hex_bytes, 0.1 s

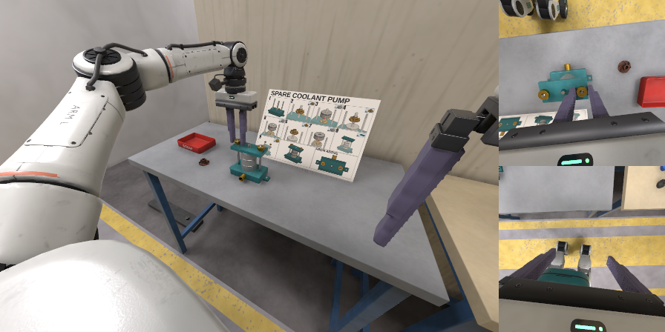R 204 164 66, 0 100 0, 78 0 -63, 128. L -42 268 555, 0 100 0, -90 0 44, 31. Base. Camera 407, 0 57 82, 100 0 0

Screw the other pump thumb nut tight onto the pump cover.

8008008008008008000007FA8057F77FC80457AB13800800800
